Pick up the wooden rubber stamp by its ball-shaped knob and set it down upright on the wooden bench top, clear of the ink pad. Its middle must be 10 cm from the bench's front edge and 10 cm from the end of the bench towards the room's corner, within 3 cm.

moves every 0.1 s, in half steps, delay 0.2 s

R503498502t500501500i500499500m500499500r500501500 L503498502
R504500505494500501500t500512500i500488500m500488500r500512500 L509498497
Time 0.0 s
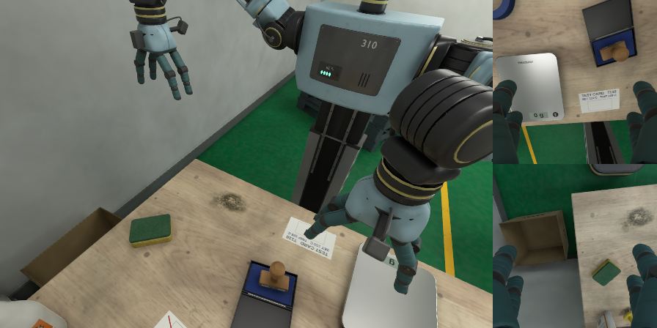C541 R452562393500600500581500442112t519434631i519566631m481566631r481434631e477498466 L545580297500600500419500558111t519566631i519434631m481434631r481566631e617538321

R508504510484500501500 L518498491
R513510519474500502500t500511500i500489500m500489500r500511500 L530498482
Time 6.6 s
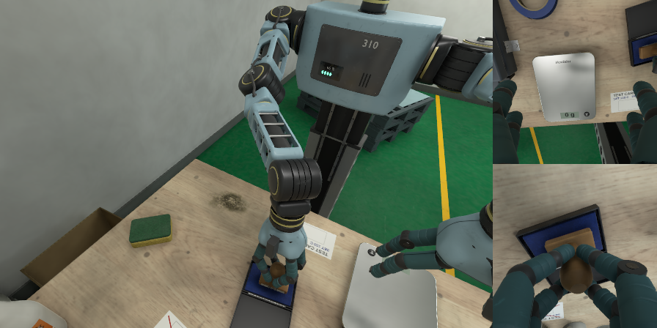C541 R521619305499597476581487443000t519493632i519509632m481509632r481492632e513562395 L566580283500600500419500558111t519566631i519434631m481434631r481566631e631538321

R500496510t500510495i500486493m500485493r500514493
Rr500512494
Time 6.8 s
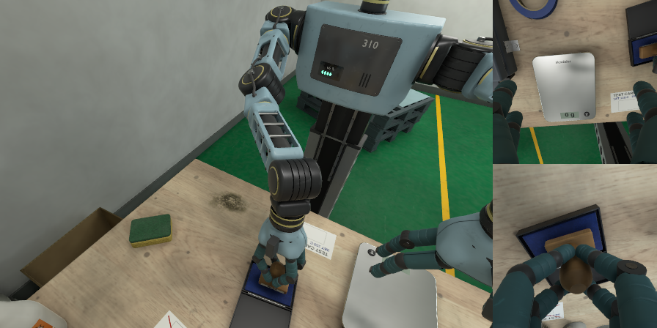C541 R521619305499597476581487443000t519493631i519508631m481508631r481493631e513562395 L565580283500600500419500558111t519566631i519434631m481434631r481566631e631538321

hold
Rt500505498i500491496m500492496r500508497
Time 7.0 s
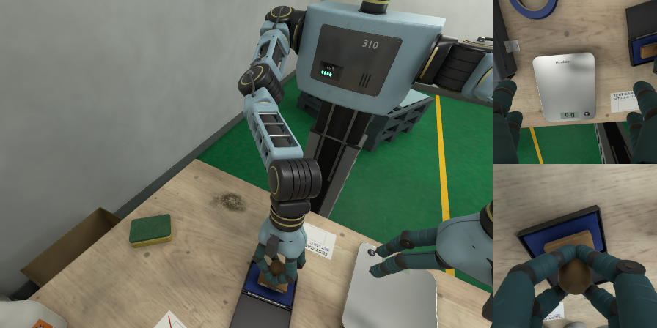C541 R521619305499597476581487443000t519495630i519506631m481506631r481494630e512563395 L566580283500600500419500558111t519566631i519434631m481434631r481566631e631538321

hold
hold
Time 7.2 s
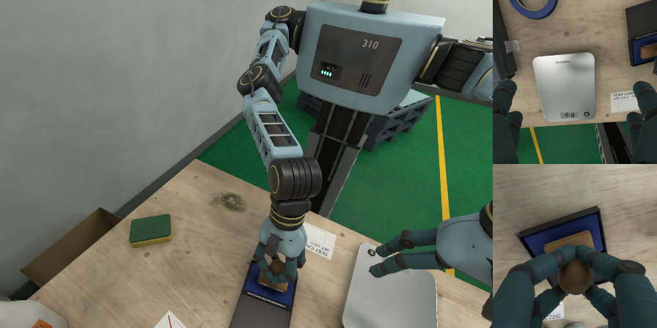C541 R521619305499597476581487443000t519495630i519506631m481506631r481494630e511563395 L565580283500600500419500558111t519566631i519434631m481434631r481566631e631538321

R499484504
R498470506m500491496r500509496
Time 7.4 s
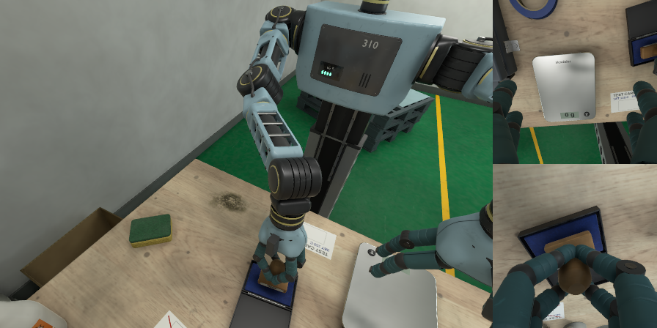C541 R521619305499597476581487443000t519495631i519506631m481506631r481494631e511563395 L565580283500600500419500558111t519566631i519434631m481434631r481566631e631538321

R495450511t499506497
R491438516i500490496
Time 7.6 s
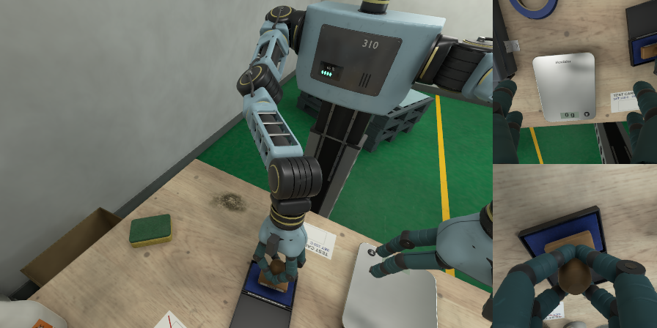C541 R521618305499597476581487443000t519495631i519506631m481506631r481494631e511563395 L566580283500600500419500558111t519566631i519434631m481434631r481566631e631538321

R488438521
R487448522t500507497i500489495m500490495r500510495
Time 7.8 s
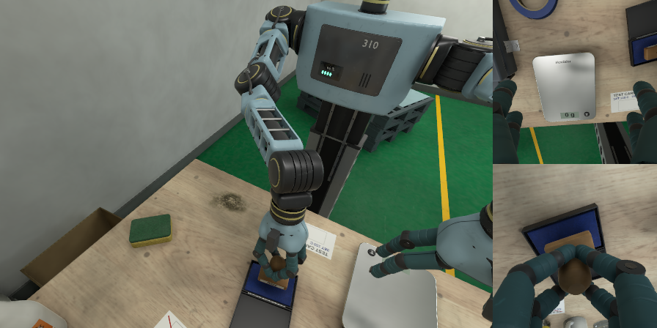C541 R520614306499597476581487443000t519495631i519506631m481506631r481494631e510562395 L566580283500600500419500558111t519566631i519434631m481434631r481566631e631538321

R492468519t500508496i500488494m500488494r500511494
Rr500512494
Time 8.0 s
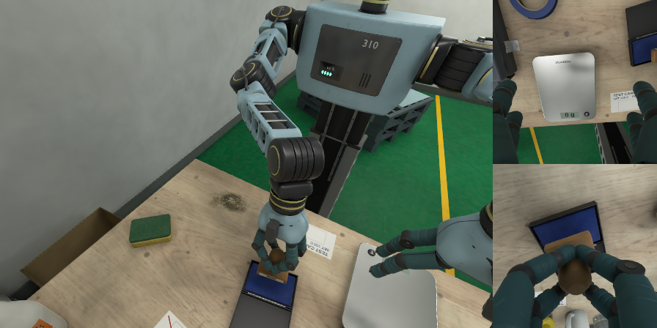C541 R519609307499597476581487443000t519495631i519506631m481506631r481494631e507561396 L565580283500600500419500558111t519566631i519434631m481434631r481566631e631538321

R497492508
hold
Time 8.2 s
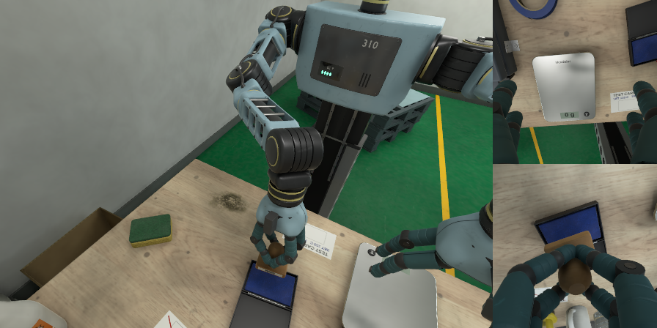C541 R519607308499597476581487443000t519495630i519506631m481506630r481494630e505561397 L565580283500600500419500558111t519566631i519434631m481434631r481566631e631538321

hold
R499498504
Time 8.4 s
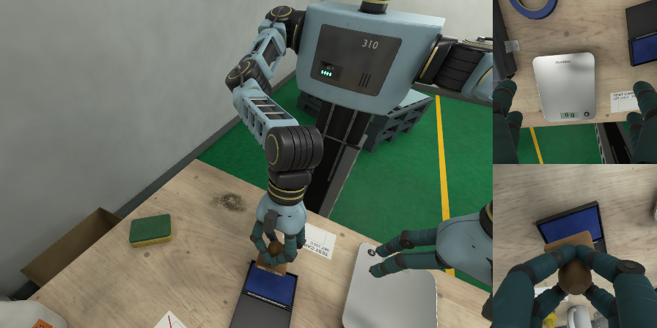C541 R519607308499597476581487443000t519495630i519506631m481506630r481494630e504561397 L566580283500600500419500558111t519566631i519434631m481434631r481566631e631538321

R498498506
R490498518
R479500534
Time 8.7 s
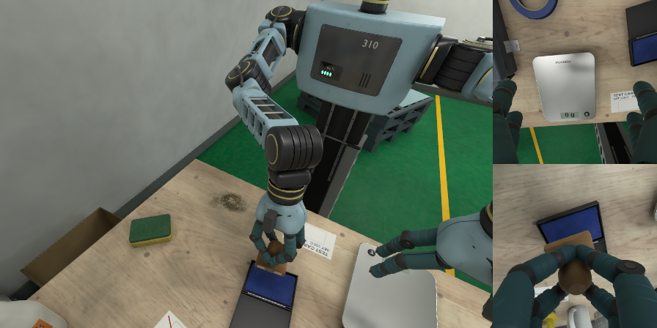C541 R518606309499597476581487443000t519495630i519506631m481506630r481494630e504561397 L566580283500600500419500558111t519566631i519434631m481434631r481566631e631538321

R460500560
R442498584
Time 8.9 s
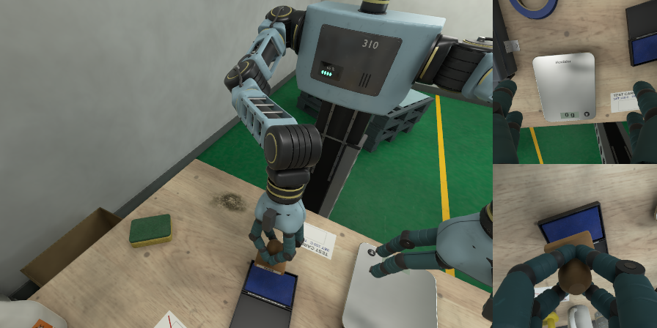C541 R518606310499597476581487443000t519495630i519506631m481506630r481494630e503561397 L566580283500600500419500558111t519566631i519434631m481434631r481566631e631538321

R427500605503500500500
R420498618
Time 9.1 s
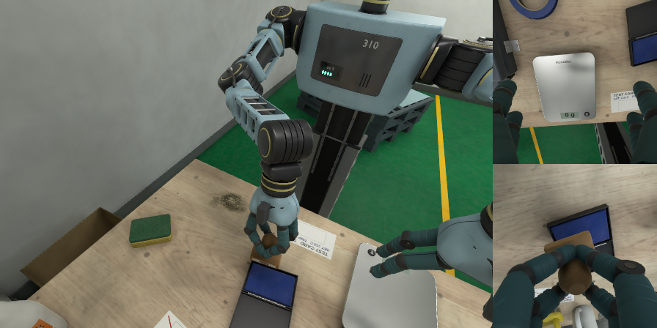C541 R515606314499597476581487443000t519495630i519506631m481506630r481495630e499564400 L566580283500600500419500558111t519566631i519434631m481434631r481566631e631538321

R417500623
R417500623
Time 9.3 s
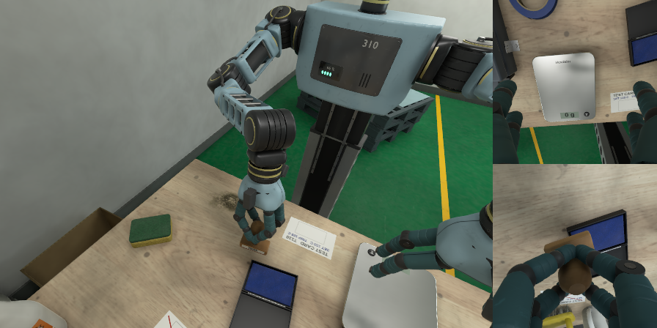C541 R509606322499597476581487443000t519495630i519506631m481506630r481495630e492567406 L565580283500600500419500558111t519566631i519434631m481434631r481566631e631538321

R416500624504500501500
R416500624e439516611
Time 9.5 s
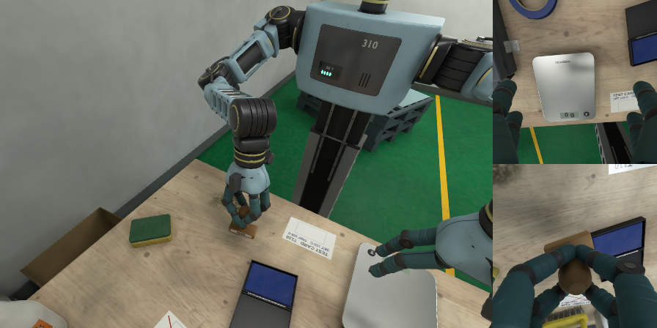C541 R504606329499597476581487443000t519495630i519506631m481506630r481495630e484570414 L565580283500600500419500558111t519566631i519434631m481434631r481566631e631538321

R415498626
R415500626
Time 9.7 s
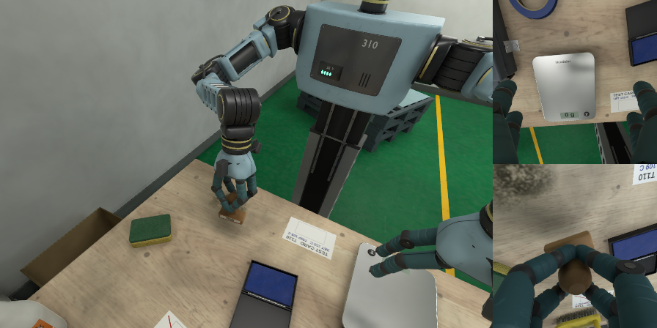C541 R496606341499597476581487443000t519495630i519506631m481506630r481495630e478572423 L565580283500600500419500558111t519566631i519434631m481434631r481566631e631538321

R416502624506500499500
R415508621
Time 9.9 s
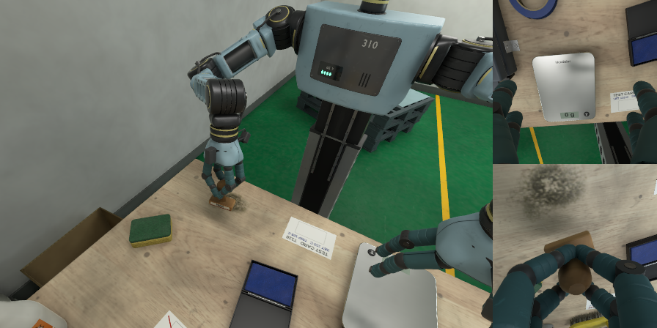C541 R489606350498597477581488443000t519495630i519506631m481506630r481495630e473573433 L565580283500600500419500558111t519566631i519434631m481434631r481566631e631538321

R420526615
R430548604
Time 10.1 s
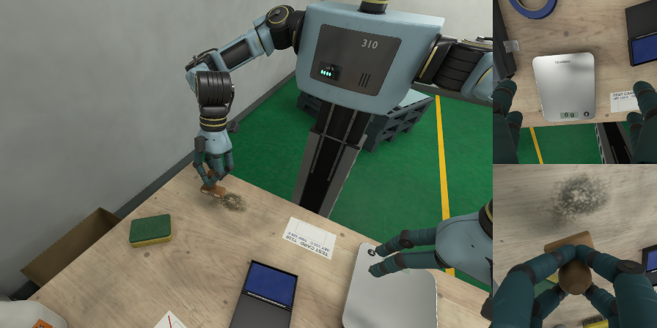C541 R482607360499597478581488443000t519495630i519506631m481506630r481495630e470573443 L565580283500600500419500558111t519566631i519434631m481434631r481566631e631538321

R448566578
R466574552503500500500
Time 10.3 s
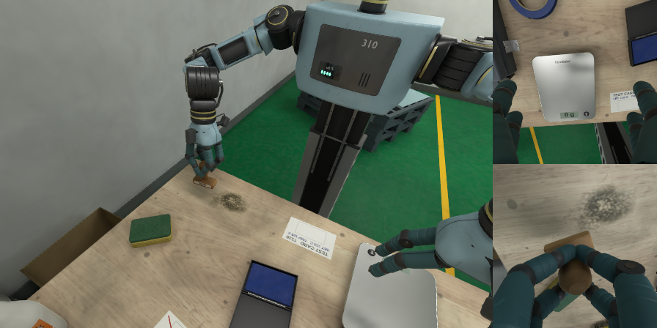C541 R476609369499598478581488443000t519495630i519506631m481506630r481495630e467571453 L565580283500600500419500558111t519566631i519434631m481434631r481566631e631538321

R483564527
R494550513
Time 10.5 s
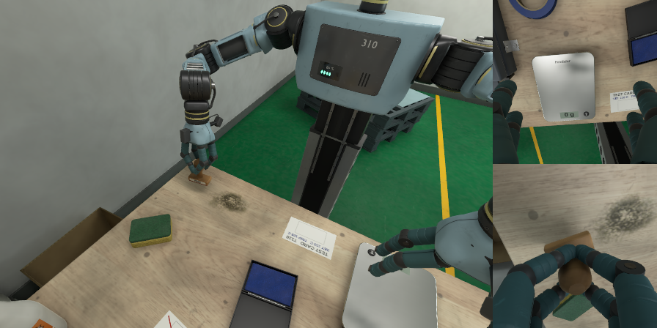C541 R471614375499598479581488443000t519495630i519506631m481506630r481495630e466570461 L565579283500600500419500558111t519566631i519434631m481434631r481566631e631538321

R498536506502500501500
R500528503
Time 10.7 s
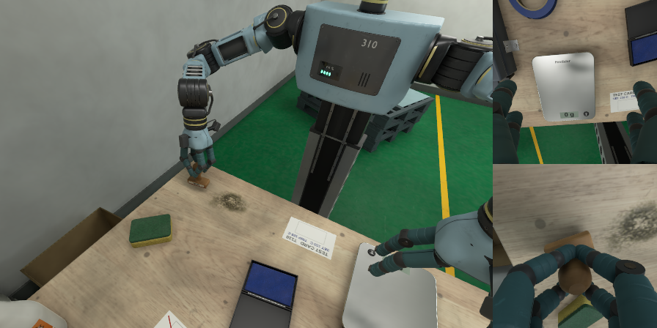C541 R470620377499598479581488443000t519495630i519506631m481506630r481495630e467571464 L565579283500600500419500558111t519566631i519434631m481434631r481566631e631538321

R500516503502500501500
hold
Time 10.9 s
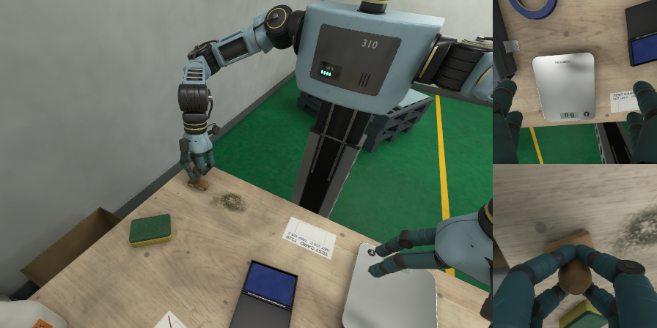C541 R470623377499598480581489443000t519495630i519506631m481506630r481495630e467572465 L565580283500600500419500558111t519566631i519434631m481434631r481566631e631538321

R503504502
hold
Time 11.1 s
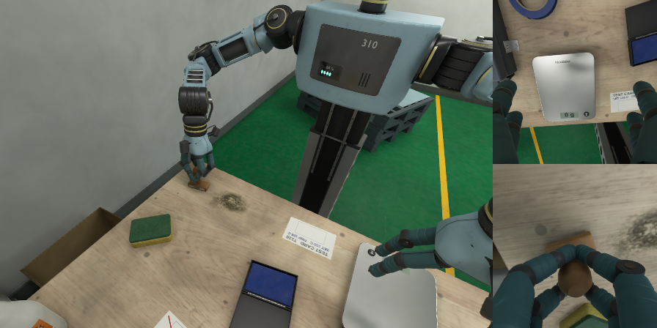C541 R470624377499598480581489443000t519495630i519506631m481506630r481495630e468572465 L565579283500600500419500558111t519566631i519434631m481434631r481566631e631538321

Rt499506497i500490495m500490495r500509495
Rt500504499i500494498m500494498r500506498
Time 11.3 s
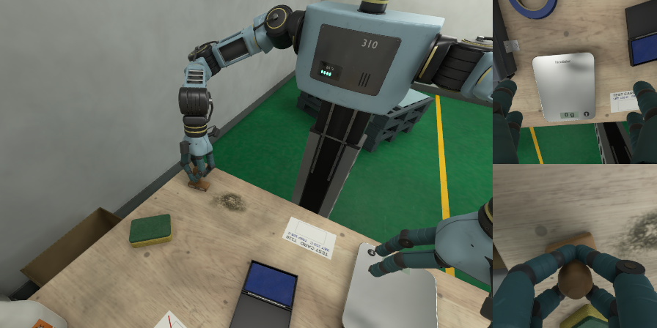C541 R470624377499598481581490443000t519495630i519506631m481506630r481495630e468572465 L565580283500600500419500558111t519566631i519434631m481434631r481566631e631538321

Rt500503499i500495498m500495498r500504498
hold
hold
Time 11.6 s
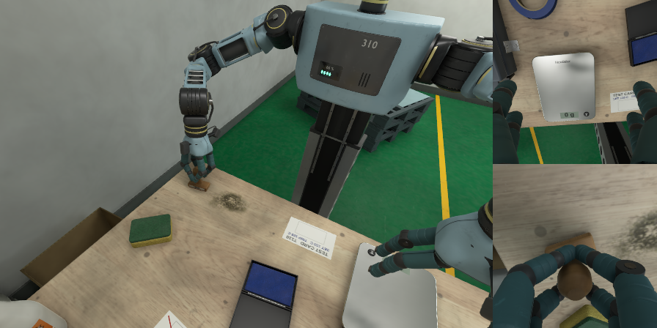C541 R470624377499598481581490443000t519494631i519506631m481506631r481494630e468572465 L565580283500600500419500558111t519566631i519434631m481434631r481566631e631538321

R503498500
hold
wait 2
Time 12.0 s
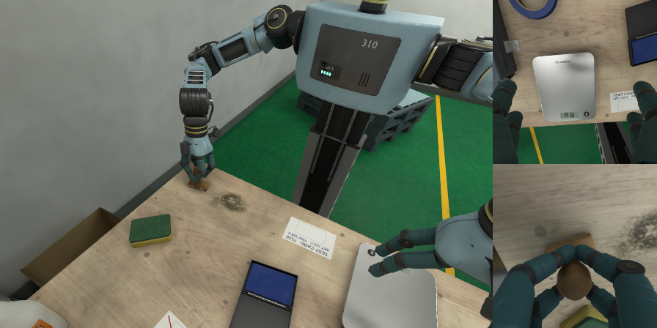C541 R470624377499598481581490443000t519494631i519507631m481506631r481494630e468572465 L565580283500600500419500558111t519566631i519434631m481434631r481566631e631538321

R502500501m500495498
Rt500496500i500503499m500503500r500497500
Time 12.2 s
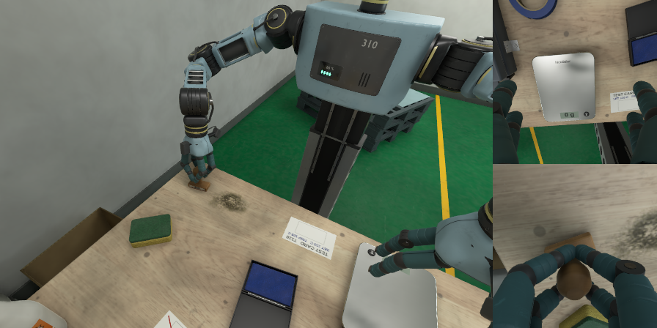C541 R470624377499598481581490443000t519494631i519507631m481506631r481494630e468572464 L565580283500600500419500558111t519566631i519434631m481434631r481566631e631538321

Rt500482501i500517501m500517501r500483501
Rt500475501i500526501m500526501r500474501
Rt500476500i500524500m500525500r500475500
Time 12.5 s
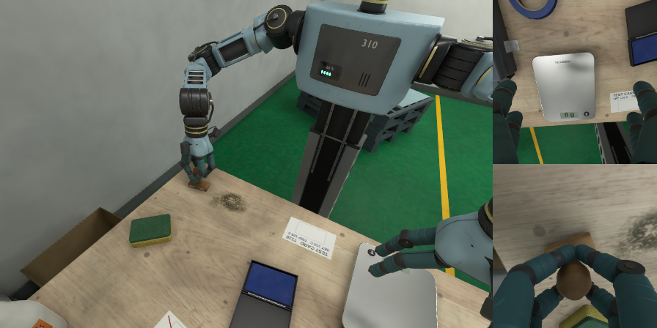C541 R470624377499598481581490443000t519494631i519507631m481507631r481493630e468572464 L565580283500600500419500558111t519566631i519434631m481434631r481566631e631538321

Rm500516499
hold
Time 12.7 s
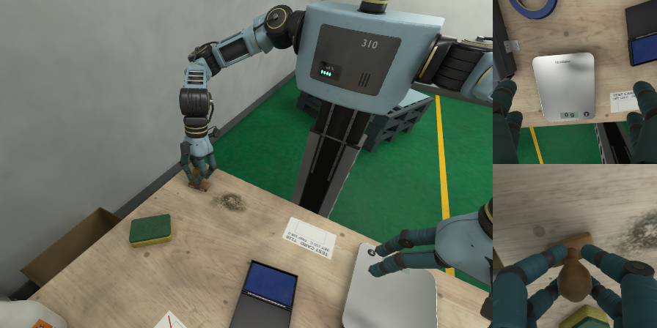C541 R470624377499598481581490443022t519480632i519518632m481518632r481482631e468572464 L565580283500600500419500558111t519566631i519434631m481434631r481566631e631538321

Rr500497500
R502496501
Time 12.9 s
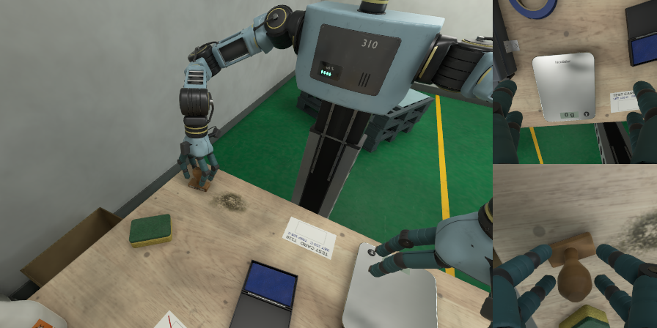C541 R470624377499598481581490443047t519468631i519531631m481531631r481469631e468573464 L565580283500600500419500558111t519566631i519434631m481434631r481566631e631538321

R502484504i500501500
R501468508t500494500i500506500m500506500r500494500
